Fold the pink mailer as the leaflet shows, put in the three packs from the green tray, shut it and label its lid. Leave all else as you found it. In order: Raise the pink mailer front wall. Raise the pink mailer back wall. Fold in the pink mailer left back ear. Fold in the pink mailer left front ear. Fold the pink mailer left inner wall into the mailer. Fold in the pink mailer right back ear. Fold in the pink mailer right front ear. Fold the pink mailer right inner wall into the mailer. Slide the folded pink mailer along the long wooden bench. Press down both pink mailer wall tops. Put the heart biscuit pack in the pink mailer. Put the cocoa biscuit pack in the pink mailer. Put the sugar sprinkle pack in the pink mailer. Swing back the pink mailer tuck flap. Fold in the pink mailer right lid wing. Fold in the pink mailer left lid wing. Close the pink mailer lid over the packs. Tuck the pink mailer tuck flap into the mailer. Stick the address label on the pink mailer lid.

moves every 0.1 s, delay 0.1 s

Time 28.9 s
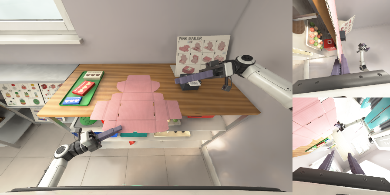C548 R532562327403518484500435424055e619554266 L466624305589500545500400499003e415605202 E500548

R506500500 L506492487517499500500
R508500499 L508490485520500500500
R508500500 L508490486521501500500
R508500500 L508490487522500500500
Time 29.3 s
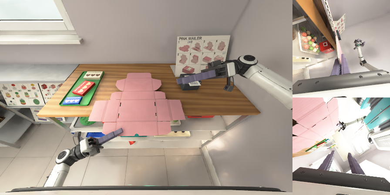C548 R535562327403518484500435424055e619554265 L469620299589487544500404472003e421605199 E500548

R508500499 L509490487522500500500
R508500499 L509490487521500500500
R508500500 L508489488521501500500
R508501500 L507489488521501500500
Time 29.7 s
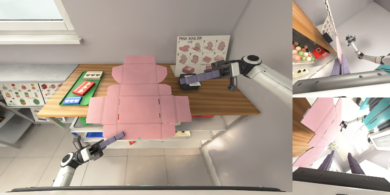C548 R539562327403518484500435424055e620554265 L473615293589474537500418443003e427607199 E500548

R508501500 L508489489521500500500
R508500500e500504498 L508489489521500500500
R507499499e499506498 L507489490520500499500
R504500499 L505493494512500499500
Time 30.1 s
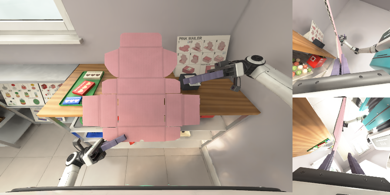C548 R542562327403518484500435424055e620555264 L476611288589464528500440420003e431608201 E500548

L502497498
hold
hold
R479501499501496495500
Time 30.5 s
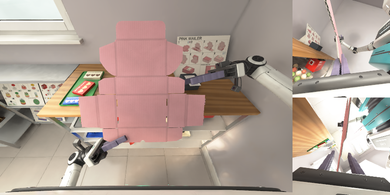C548 R542563327403518484500435424055e620555264 L476610288589463526500442418003e431608202 E500548

R459502498501492491500 L500500500501500500500
R451503497500491489500
R453503497500492489500
R459503497500493490500
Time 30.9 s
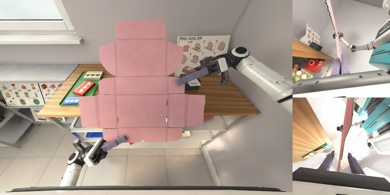C548 R523564326410533472500436423055e611554275 L476610288589463526500443418003e431608202 E500548

R466502498500494492460
R480501499500496496460
R493500500500499499460
hold
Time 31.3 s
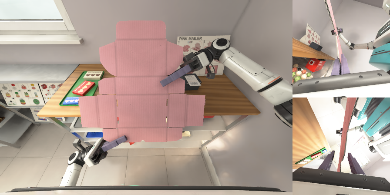C548 R513564325414539466501435424036e604552282 L476610288589463526500443418003e431608202 E500548

R501500500500500500464
hold
hold
hold
R501502501501500500500 L500500500498500499500
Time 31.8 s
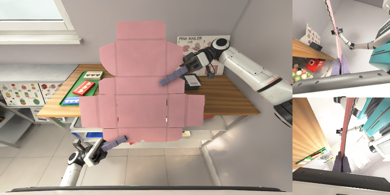C548 R514564325414539466501435424003e604552282 L476610288589463526500442418003e431608202 E500548

R500510510505500500500 L500502502488500499500
R500519519509500500500e493500505 L500504504477500499500
R500524521510500500500 L499504504472500499500
R500524520510500499500 L500502504471500499500
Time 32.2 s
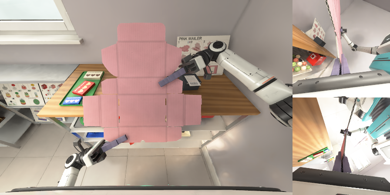C548 R514571332414541470501443418003e601553284 L476612289589472536500421438003e430606195 E500548

R500524519511501499500 L500502505471500499500
R499524517511500499500 L500501507471500499500
R499523516510500499500 L500500508471500499500
R499523515510500499500 L500500508471500499500
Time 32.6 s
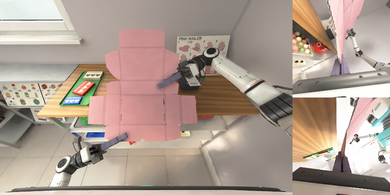C548 R514582340414546476501455411003e597556285 L476612292589490544500402478003e424602189 E500548

R500523513509500499500 L500499509471500500500
R499521512508500500500 L500499510470500500500
R499521510508500500500 L500499511470500500500
R499520510508500500500 L500499512471500500500
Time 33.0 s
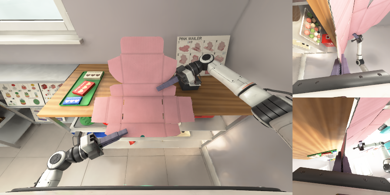C548 R514591345414548482500466406003e595559286 L476612296589510544500402522003e412600191 E500548

R499519509508500499500 L500498512471500500500
R499518508507500499500 L500498513471499500500
R499517507506500500500 L500499513471500500500
R499517506506500500500 L500500514471500500500
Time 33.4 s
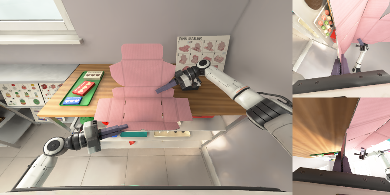C548 R514600349414550488500476403003e593562285 L476611302589527536500421561003e399598204 E500548

R498515506506499500500 L500500515470499500500
R498514505505499500500 L500500515471499500500
R499513504505500500500 L500501515471500500500
R499512504505500500500 L500501515471500499500
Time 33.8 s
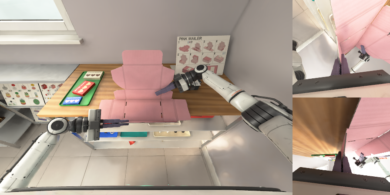C548 R514607352414551492500484401003e591565285 L476611308589540520500454589003e393596224 E500548

R499511504504500500500 L501501515471499500500
R499510503504500500500 L501502514472499500500
R499510503504500500500 L500503514472500500500
R499508503503500500500e499500501 L501503514472499500500
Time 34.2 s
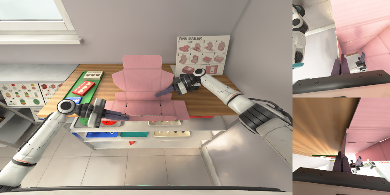C548 R514612353414551495500490401003e590567285 L476612315589545501500496600003e394594243 E500548

R500505502 L501503513472499500500
L501503511472500500500
L501505510473500500500
L501506509473499500500
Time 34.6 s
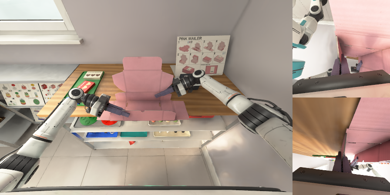C548 R514613354414551495500490400003e590566285 L476613320589542482500538592003e400590258 E500548

L500507509473499500500
L500507508474500500500
L501505504484500500500
L501502501
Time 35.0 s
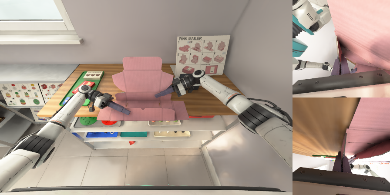C548 R514613353414551495500490400003e589566285 L476615323589533469500568573003e407587269 E500548

hold
hold
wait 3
R500501502
hold
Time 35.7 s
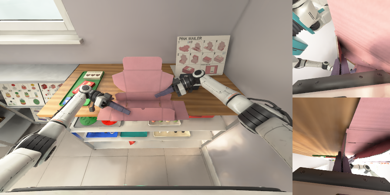C548 R514613354414551495500490400003e589566285 L476615323589533470500568574003e407587269 E500548

hold
R500500501
hold
hold
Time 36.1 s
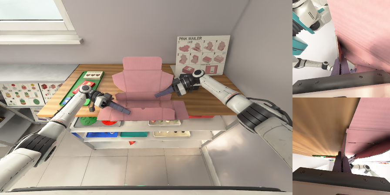C548 R514613354414551495501490400003e589566285 L476615323589533470500568574003e407587269 E500548

hold
L500500498505500500500
L500497495515500500500
L500496492522500500500
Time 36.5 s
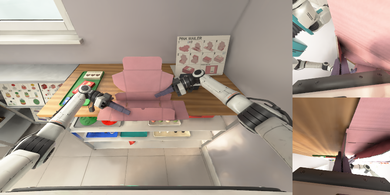C548 R514612354414551494501490400003e589566285 L476615322589536474499559581003e405588265 E500548

L500496491524500500500
L500497491525501500500
L500498491525501500500
L500499491524500500500
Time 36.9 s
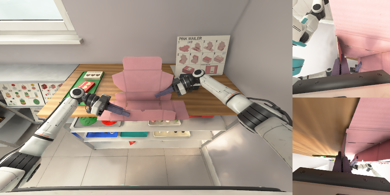C548 R514612354414551495501490400003e589566285 L476613318589544490499524597003e397592253 E500548

L500500491524500500500
L500501491525501500500
L500502491525501500500
L500502491524500500500
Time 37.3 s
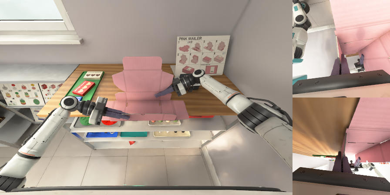C548 R514612354414551495500491400003e589566285 L476613314589545507499486599003e393594239 E500548

L500503491524500500500
L500503493519500500527
hold
hold
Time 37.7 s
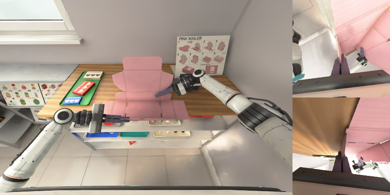C548 R514612354414551495501491400003e589566285 L476613311589542519499461592003e392596228 E500548

hold
L500500500500500500500
hold
L500488494501500500500
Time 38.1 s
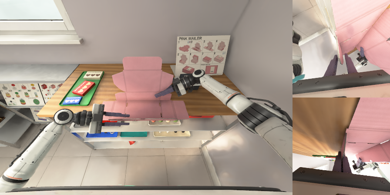C548 R514613354414551495500490400003e589566285 L476613311589542518499461592030e392596228 E500548

L500466484503501500500
L490461490498500503470
L473475513486498509500
L461487532478497513500
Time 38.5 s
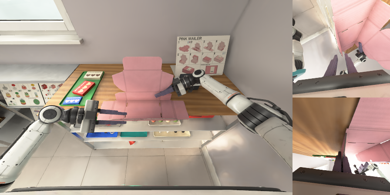C548 R514612354414551495500491400003e589566286 L471601310586549516501467595030e385589233 E500548

L457490537476497513500
L461493537480497512500
L470499538486498510500
L479506545492499507500
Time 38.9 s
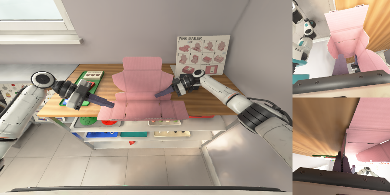C548 R514612354414551495500490400003e589566285 L454598326575566501500498600000e385578257 E500548

L485513554497499504500
L488516557500499503500
L489516554502499503500
L492513541502500503500
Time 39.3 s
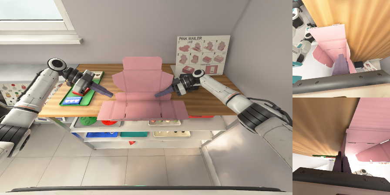C548 R514613354414551495500490400003e589566285 L448603350573569499500501600000e397570276 E500548

L497507520
L500503506
hold
hold
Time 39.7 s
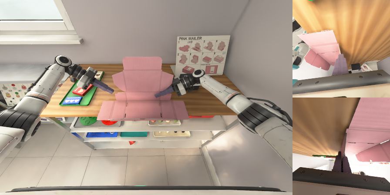C548 R514612354414551495500490400003e589566285 L448605355571570499500500600000e400567281 E500548

hold
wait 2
L500501501
hold
hold
